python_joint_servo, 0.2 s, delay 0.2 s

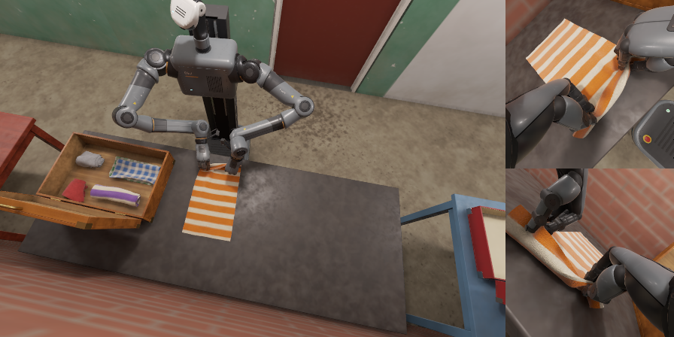R joints 70 39 -118 124 -8 -86 123, 427 10 793, 35 2 -94, 92 19 35, 1, tips 15 35 124, 24 52 125, 6 53 127, -13 48 121. L joints 37 71 -61 132 56 -68 55, 415 149 811, -42 2 -91, -86 30 41, 0, tips 16 -40 124, 24 -51 125, 6 -52 126, -13 -48 121. Torso joints 619. Base. Camera 928 271 1999, -39 -1 -92, -8 100 3
right.servo_j([1.225, 0.674, -2.063, 2.160, -0.144, -1.493, 2.141])
right.gripper.move(0.001)
right.move_thumb(0.015, 0.035, 0.124)
right.move_index(0.024, 0.052, 0.125)
right.move_middle(0.006, 0.053, 0.127)
right.move_ring(-0.013, 0.048, 0.121)
left.servo_j([0.640, 1.236, -1.073, 2.310, 0.983, -1.184, 0.954])
left.gripper.move(0.000)
left.move_thumb(0.016, -0.040, 0.124)
left.move_index(0.024, -0.051, 0.125)
left.move_middle(0.006, -0.052, 0.126)
left.move_ring(-0.013, -0.048, 0.121)
torso.move(0.619)
base.move(0.000, 0.000, 0.000)

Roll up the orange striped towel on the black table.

right.servo_j([1.198, 0.689, -2.076, 2.137, -0.226, -1.466, 2.200])
right.gripper.move(0.000)
right.move_thumb(0.023, 0.079, 0.100)
right.move_index(0.022, 0.025, 0.112)
right.move_middle(0.006, 0.036, 0.117)
left.servo_j([0.729, 1.133, -1.073, 2.134, 1.197, -1.282, 0.856])
left.move_thumb(0.024, -0.082, 0.099)
left.move_index(0.022, -0.024, 0.112)
left.move_middle(0.006, -0.036, 0.117)
